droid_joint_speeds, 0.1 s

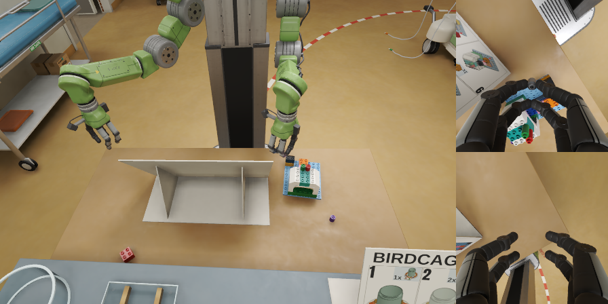R joints 41 -16 58 62 133 129 -146, 380 -461 137, 0 0 -100, -52 -85 0, 44, tips 19 -30 146, 18 30 146, -18 30 147, -18 -30 146. L joints -4 -17 29 96 129 137 93, 401 170 105, 0 -1 -100, -77 64 -1, 10, tips 18 12 146, 18 -13 146, -18 -6 145, -18 4 145. Torso joints 771. Base. Camera 1059 73 802, -68 -10 -73, -7 100 -7

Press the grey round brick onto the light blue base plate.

[0.00, 0.00, 0.00, 0.00, 0.00, 0.00, 0.00, 0.65, 0.000, 0.000, 0.000, 0.000, 0.000, 0.000, 0.000, 0.000, 0.000, 0.000, 0.000, 0.000, 0.71, 0.20, -0.06, -0.03, -0.16, 0.18, 0.82, 1.00, 0.000, 0.000, 0.000, 0.000, 0.000, 0.000, 0.000, 0.000, 0.000, 0.000, 0.000, 0.000, 0.000, 0.000, 0.000, 0.00]
